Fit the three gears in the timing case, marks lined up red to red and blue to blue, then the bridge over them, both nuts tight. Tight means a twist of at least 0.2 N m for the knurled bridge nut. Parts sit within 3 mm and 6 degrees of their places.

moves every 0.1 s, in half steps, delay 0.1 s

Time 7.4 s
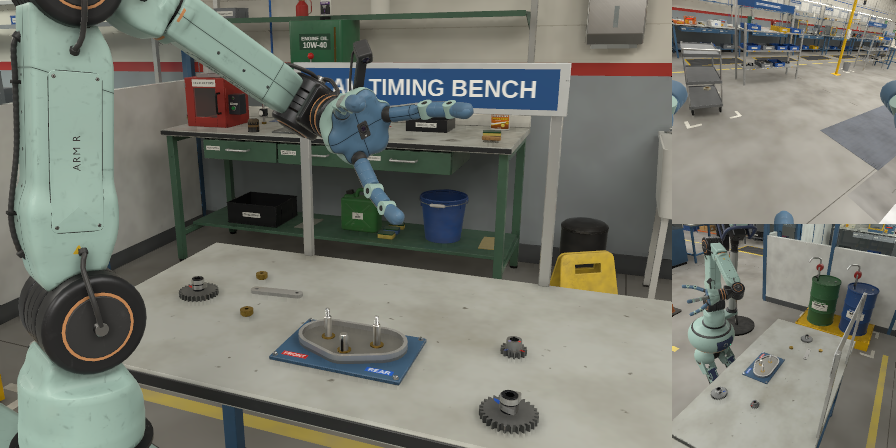C517 R517534424547507412418539459142t500418647i571541647m429541647e425489433

hold
B505501500
B517505500
B532509499
B543512499
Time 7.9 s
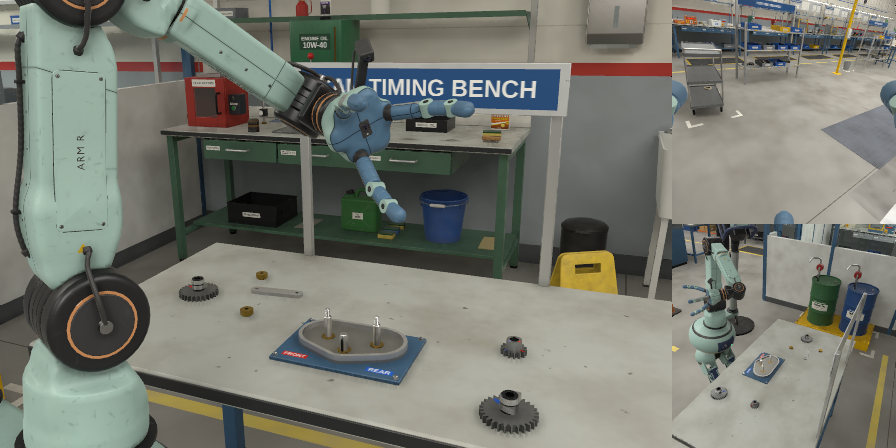C517 R519534430547507412418540459142t500418647i571541647m429541647e427489440

B546513499
B541512499
B528508499
B511503500
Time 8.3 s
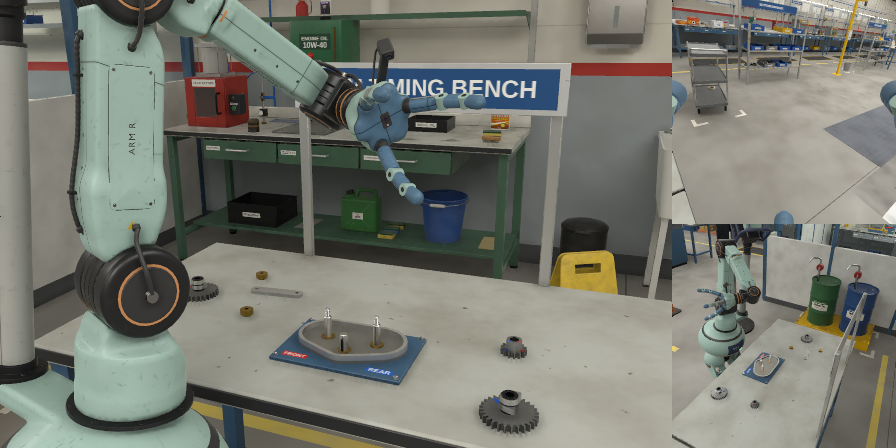C517 R526534449547507412417539459142t500418647i571541647m429541647e434489457

hold
hold
hold
hold
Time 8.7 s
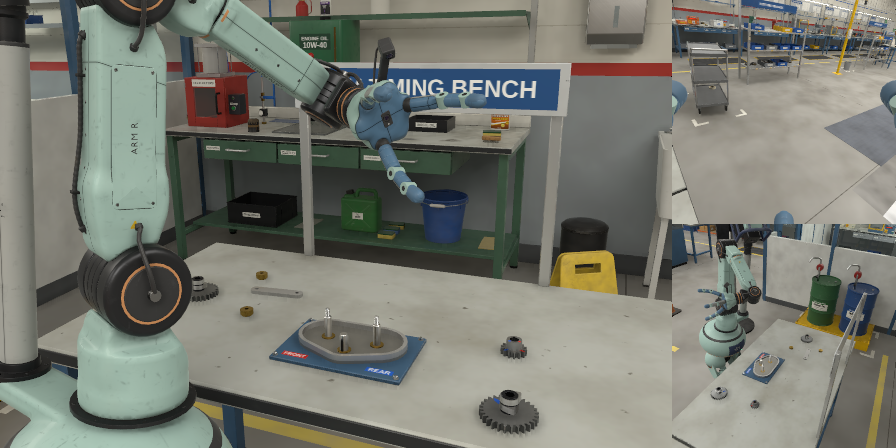C517 R525534447547507412418540460142t500418647i571541647m429541647e434489457

hold
hold
hold
hold
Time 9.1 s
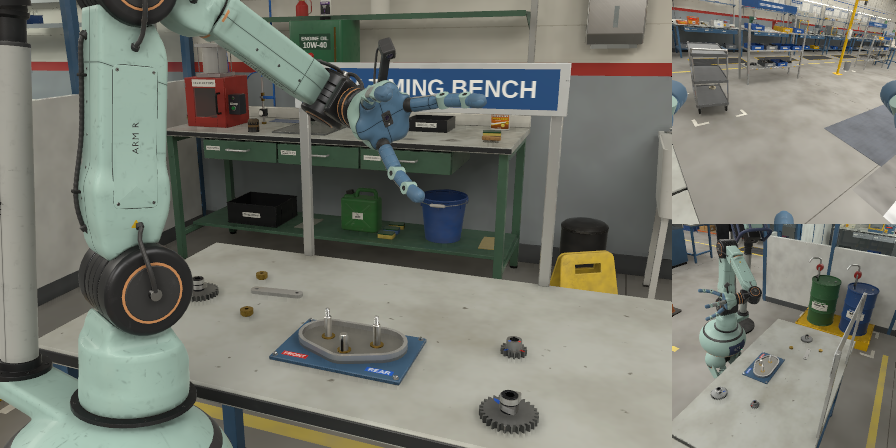C517 R526534448547507412417539459142t500418647i571541647m429541647e434489457

hold
hold
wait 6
R508506509506500503500t500512500i490494500m510494500
R519516520513502507500
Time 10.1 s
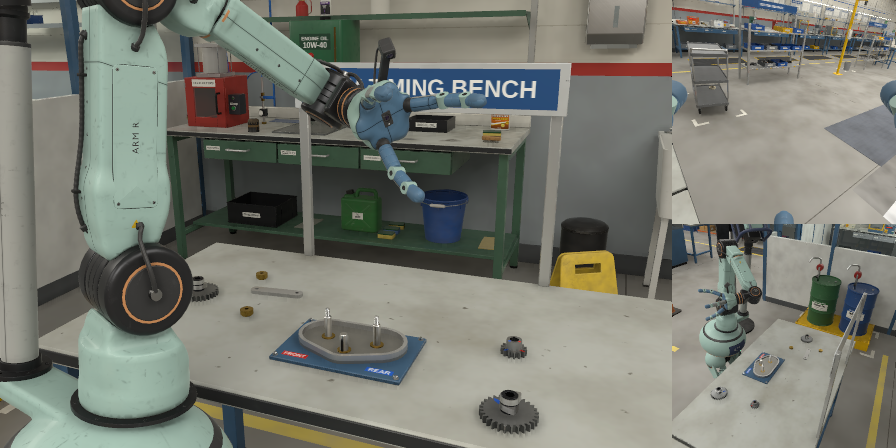C517 R526534448547507412417539459142t500418647i571541647m429541647e434489457

R534528539521502513500t500511500i491495500m509495500
R549542558529500516500t500507499i491495499m509495499
R562552574535496519500t500506500i491495500m509495500
R569558584536494521500t500505500i491495500m509495500
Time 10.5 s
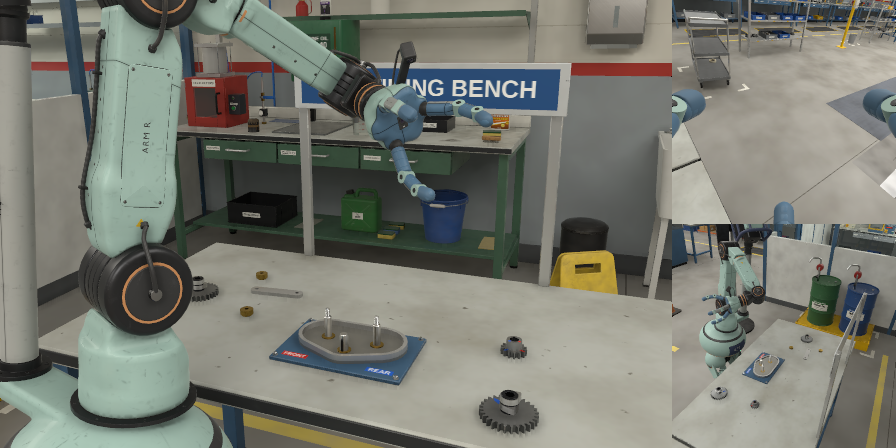C517 R533541456544524414414538466121t500432647i559534647m441534647e441491462

R570560585535494522500t500506500i490494500m510494500
R569562584533492521500t500507500i490494500m510494500
R567568585532490519500t500508500i490494500m510494500
R564570582531490518500t500508500i490494499m510494499
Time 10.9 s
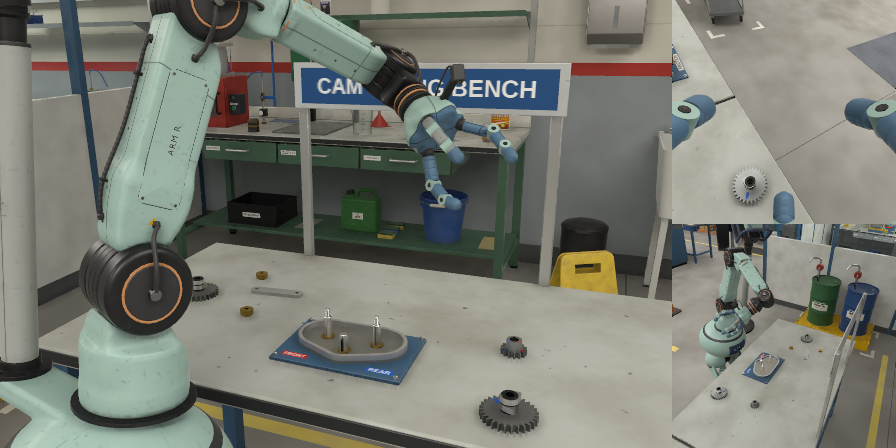C517 R548555475541553425409531472097t500439647i547527647m453527647e455496473

R563576578531492518500t500508500i490494495m510494495
R562584574531492518500t500508500i490494491m510494491
R558592569531494518500t500508500i489494487m511494487
R554594562532496519500t500511495i496498494m504498494
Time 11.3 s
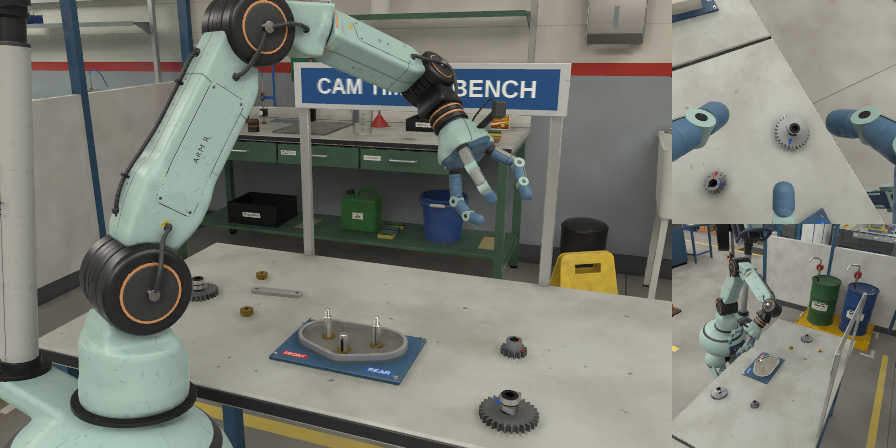C517 R563575495535575444406523473068t500450647i533519641m467519641e473507484

R550602555533498521500t500512491i497498494m503498494
R546608548535500522500t500512488i498499497m502499497
R541612543538504522500t500511493i497498498m503498498
R537616539543510522500t500510498i489494494m511494494
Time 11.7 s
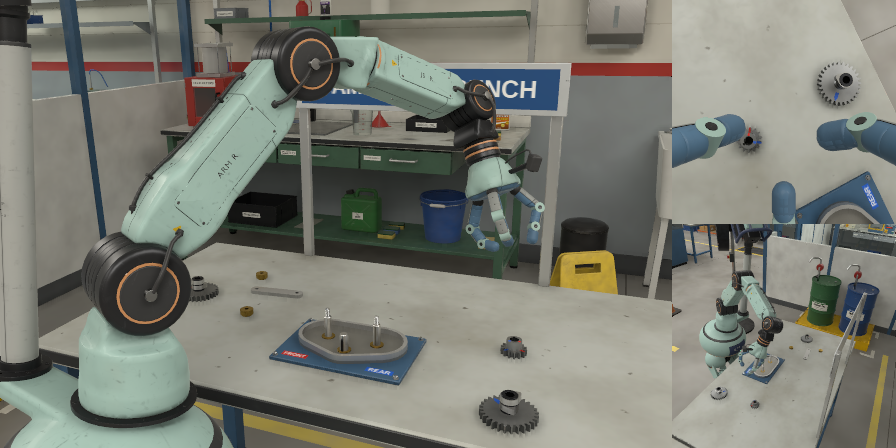C517 R572595506523589461404515477052t500463639i528516633m472516633e485518487

R530604529543514522500t500499501i499500500m501500500
R524588522542514521500t500499497
R518564516534512515500t500498497i505503502
R511538509522510509500
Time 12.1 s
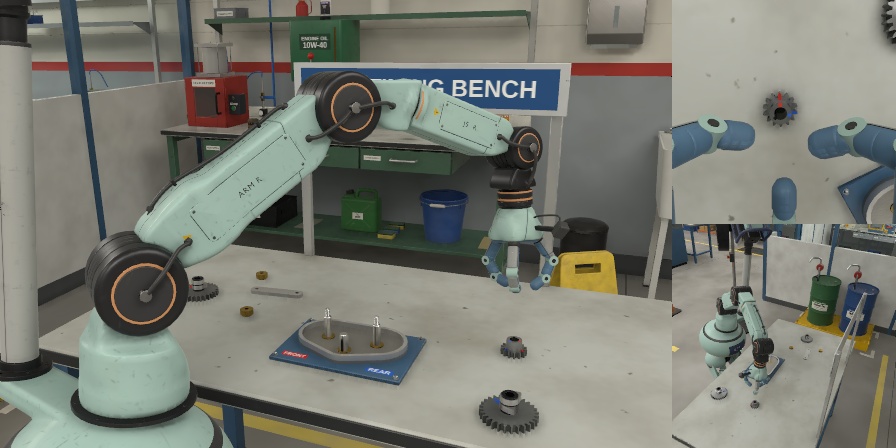C517 R579619514505599489401503489042t500468636i524514632m476514632e499532486

R504516504513506505500t500501499
Rm499500500
R499500499t500500499
hold
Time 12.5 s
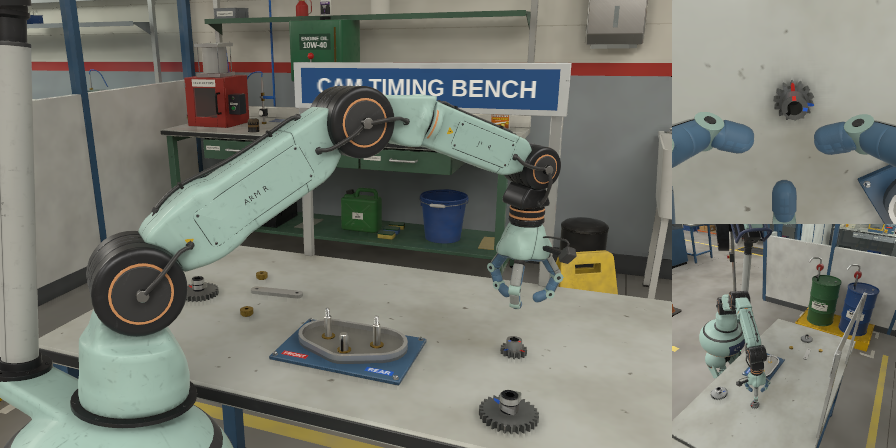C517 R580624515500600500400500494046t500469633i527516632m474515633e502536485

R500502500t500499500m501500500
R497512497t500502499i496498498m504498498
R494522494t500502500i498499500m502499500
R492534491t500503499i495497498m505497498
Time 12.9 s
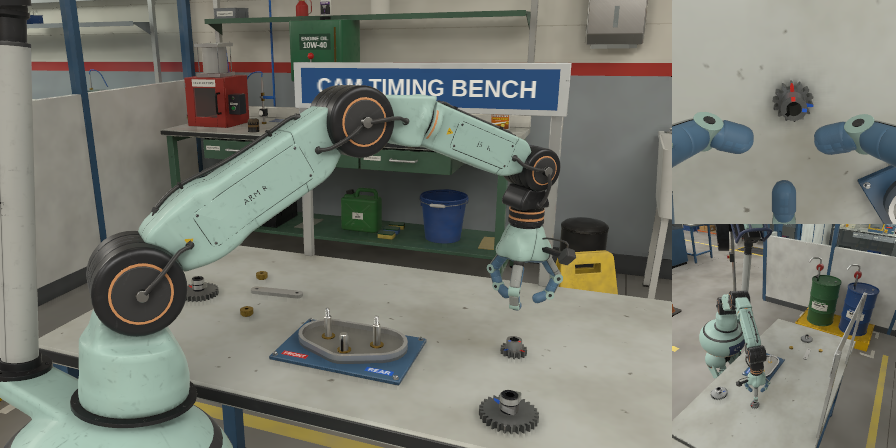C517 R580626515500600500400500494043t500469632i525515632m475515632e502536485

R492544491t500501500i500500501m499500501
R493550493i501500501
R496552496
R499548499
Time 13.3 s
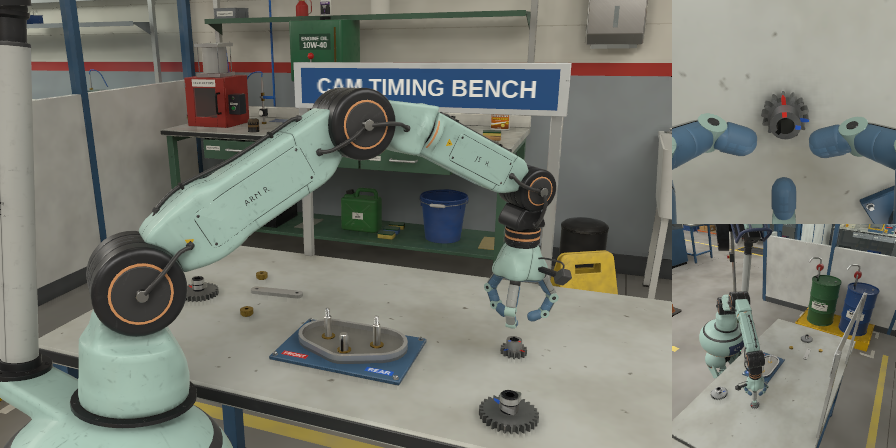C517 R578634513500600500400500494040t500471632i524514632m476514632e503537485

R500544500
R500532500
R500520500
R500510500
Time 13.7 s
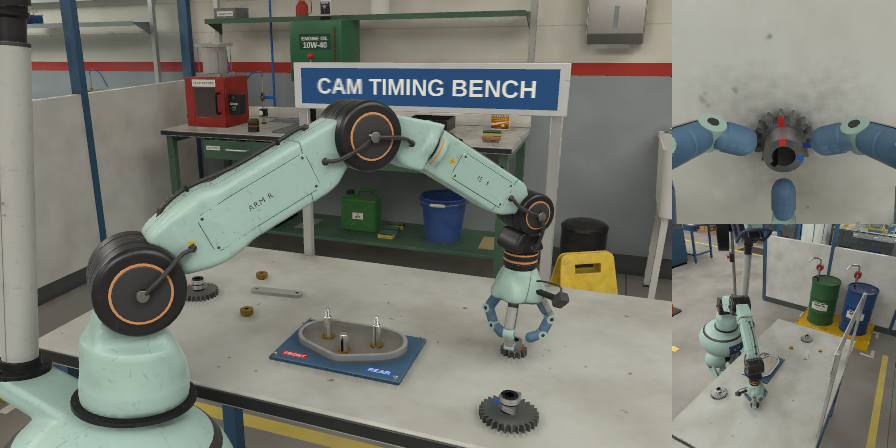C517 R578644513500600500400500494042t500471632i525514632m475514633e505542486

hold
R500500500
hold
Rt500506501i495497500m505497500
Rt500512501i490494500m511494500
Rt500512500i490494500
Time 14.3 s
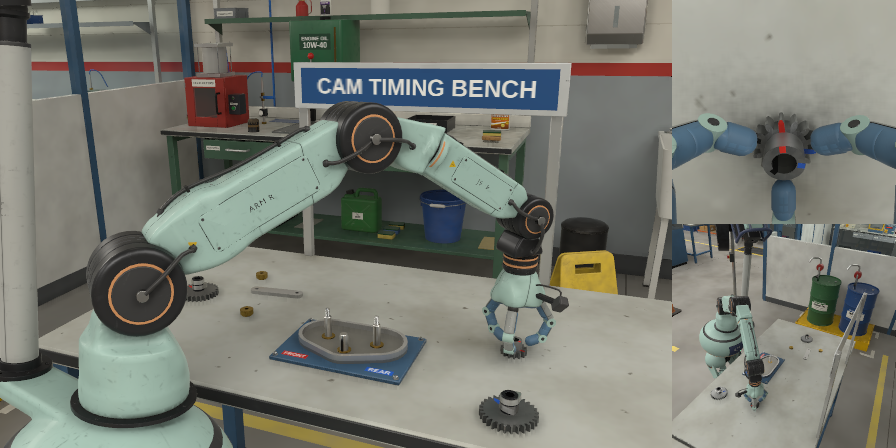C517 R578645513500600500400500494037t500474633i523513633m477513633e505542486

Rt500500499i498499499m502499499
Rt500501497i496498496m504498496
Rt500505495i491495492m509495492
Rt500507495i489494492m511494492
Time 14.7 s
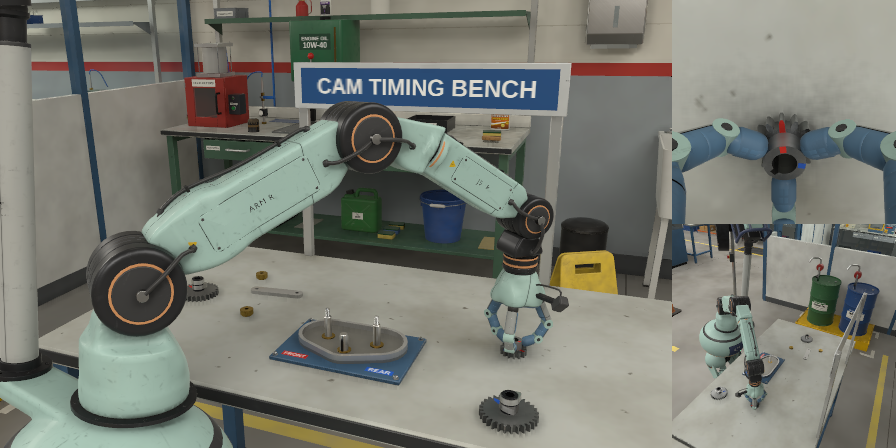C517 R578645513500600500400500494025t500479632i518510632m482510632e505542486

R500492500t500508496i489494494m511494494
R500482500
R500472500
R500462500500502500500
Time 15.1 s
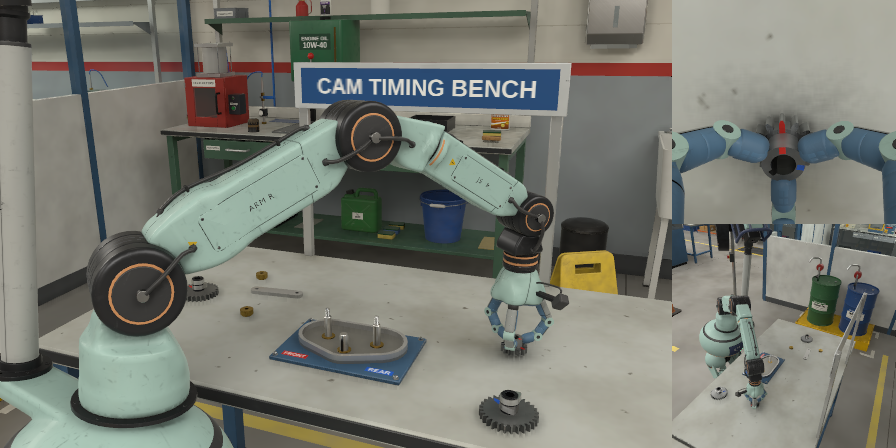C517 R578643513500600500400500494023t500480631i517510631m483509631e505541486

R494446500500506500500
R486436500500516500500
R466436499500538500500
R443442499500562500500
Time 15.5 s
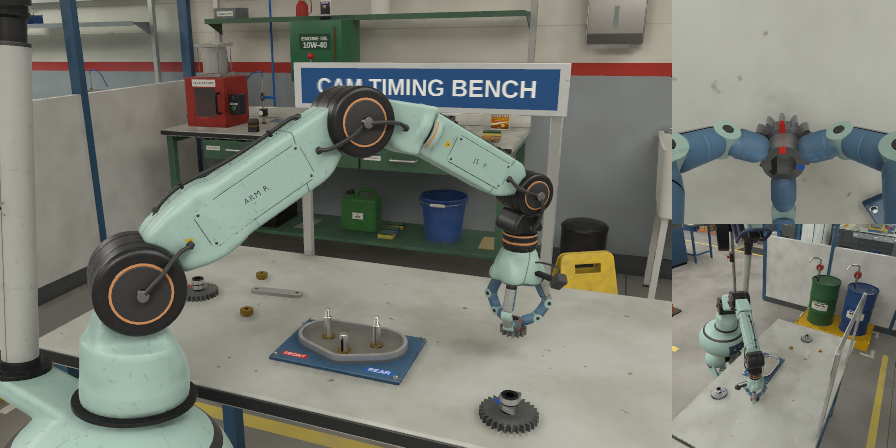C517 R576630513500600500400500504023t500480631i517510631m483509631e500531484

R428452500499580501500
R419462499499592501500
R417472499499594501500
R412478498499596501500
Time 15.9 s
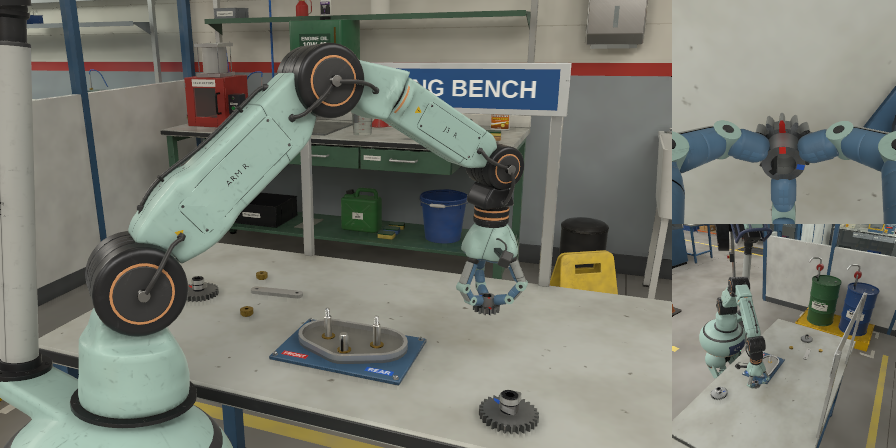C517 R560621513501600500421501562015t500483630i513508629m487507629e486516482

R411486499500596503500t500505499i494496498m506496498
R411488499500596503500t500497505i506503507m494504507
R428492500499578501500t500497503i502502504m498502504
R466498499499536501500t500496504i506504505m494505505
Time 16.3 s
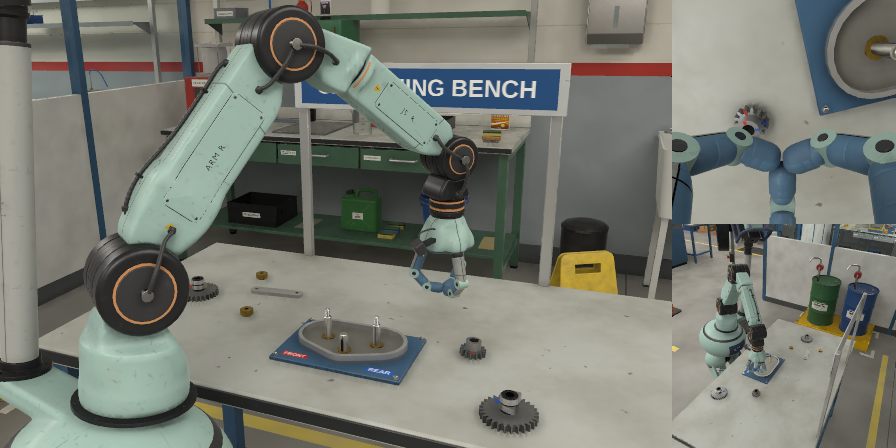C517 R543618513501600501474500597003t500488629i508504628m492503628e476508480

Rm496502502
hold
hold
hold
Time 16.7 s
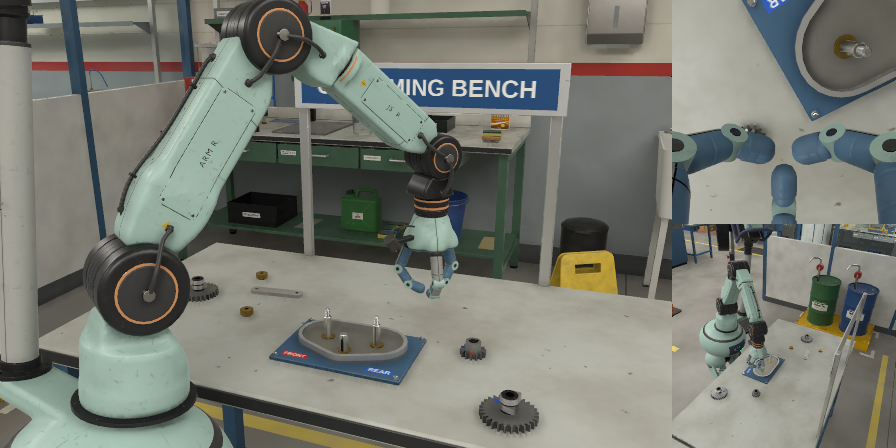C517 R539617513500600500490500600015t500484633i513508632m486508632e474506480

R508500500500486500500t500492500i507504500m493504500
R523502501500472500500t500484501i513508500m487508500
R544506500500462500500
R562510499500454500500t500491501
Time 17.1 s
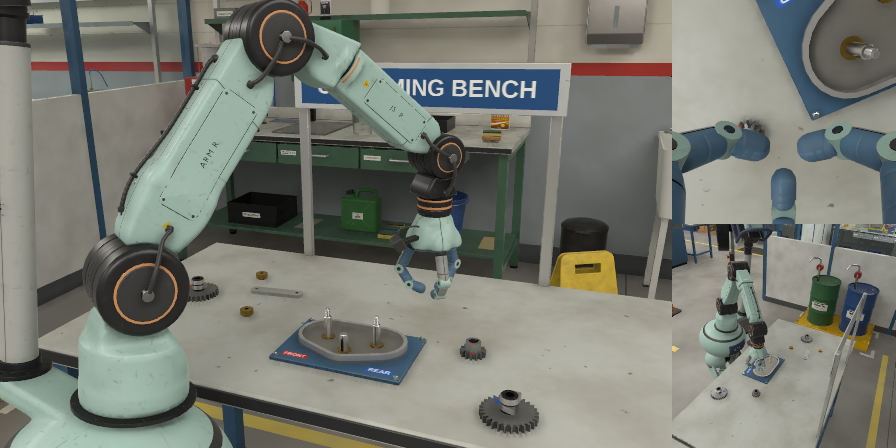C517 R542618513500600500476500597034t500474633i521512632m479512632e477508480

R572518498500450500500
R574526499501450499500t500500499
R554540498501450499500
R527548499501452499500
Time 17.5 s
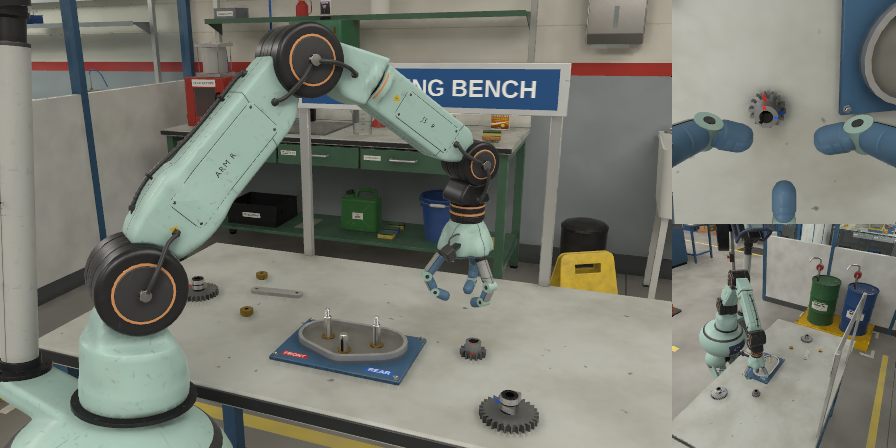C517 R557622512500600500442500581046t500469633i526516633m473515632e488518482

R510542502501458499500
R501526501500470500500
R500514500500484500500
R500504500
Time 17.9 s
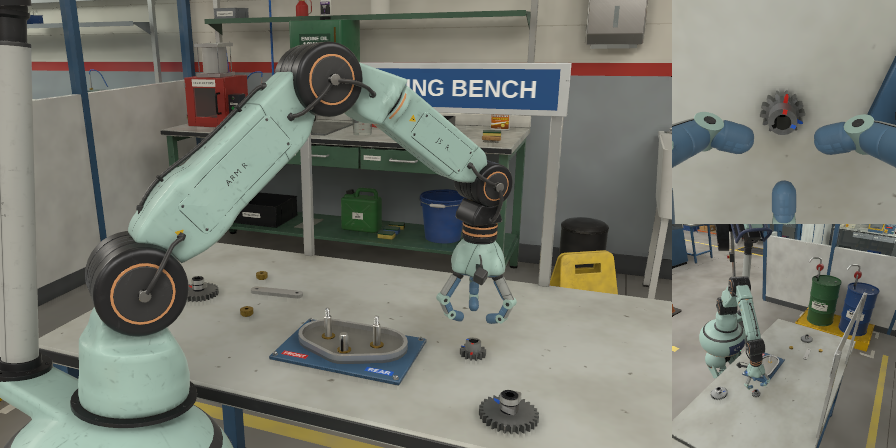C517 R559630512499600500422499562046t500469633i527516633m473516632e491522484

hold
hold
R500510500500498500500t500499500
R501522501t500502500i496497499m504498499
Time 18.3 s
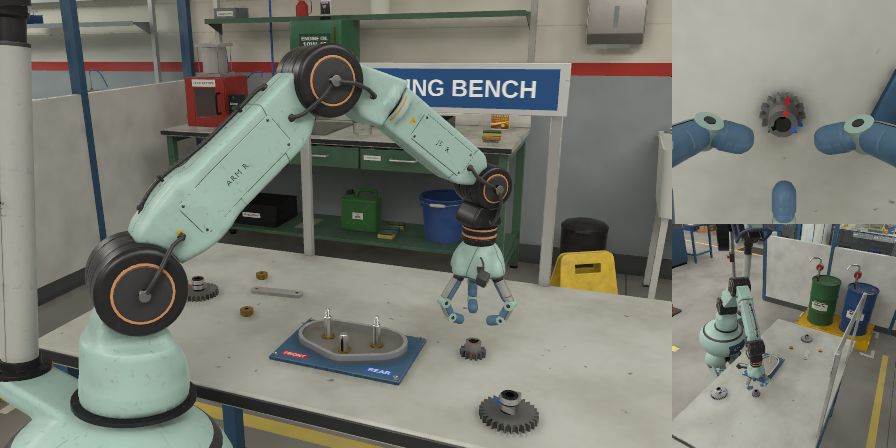C517 R559631512500600500421500561046t500469633i527516633m473516632e491521484

R501532501500498500500i499499500m502499500
R501540501500496500500t500503499i495497498m505497498
R500542500t500501500i500500501m500500501
R499538501
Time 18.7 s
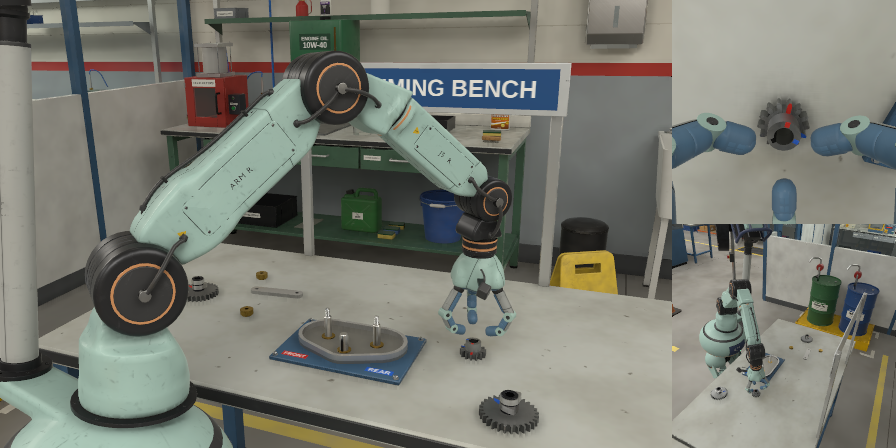C517 R560637513499600500420499559041t500471633i524514632m476514632e494525485

R499530501i502501501m498501501
R500520500
R500510500
hold
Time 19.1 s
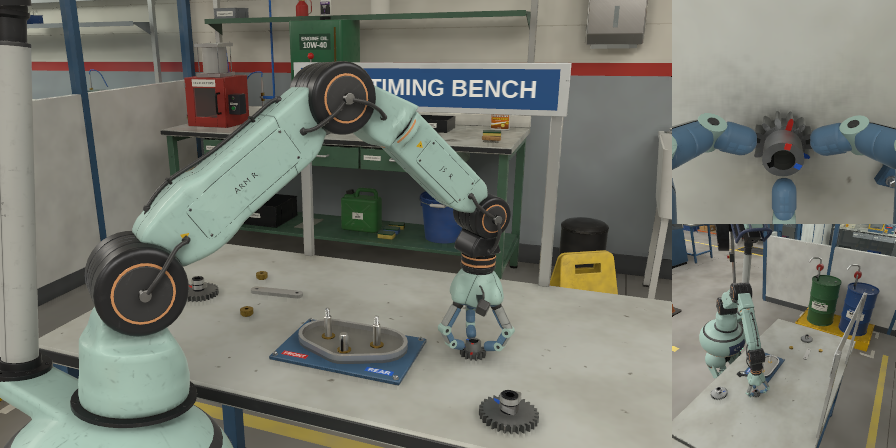C517 R559644513499600500419499559042t500471633i525514633m475514633e496528486

R500500500
hold
Rt500507500i495497500m505497500
Rt500513500i490494500m510494500
Ri490494500m510494500
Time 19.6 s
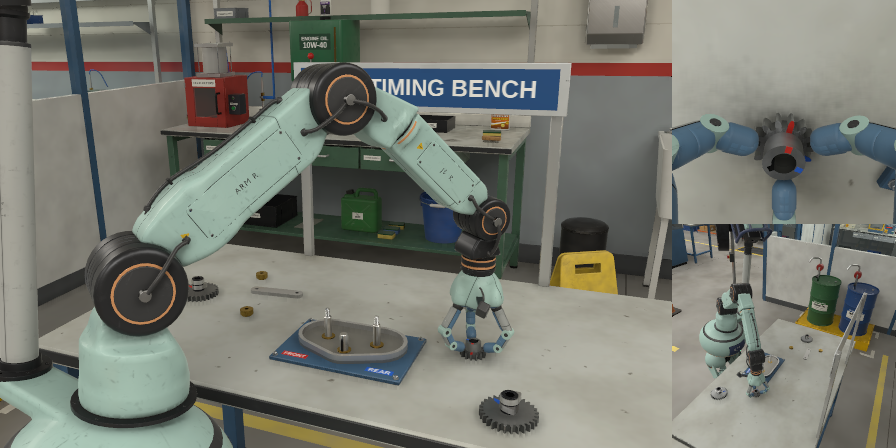C517 R559644513499600500419500559033t500477633i521512633m479512633e496528486

Rt500500499i498499499m502499499
Rt500500497i496498496m504498496
Rt500504495i492495492m508495492
Rt500507495i490494492m510494492
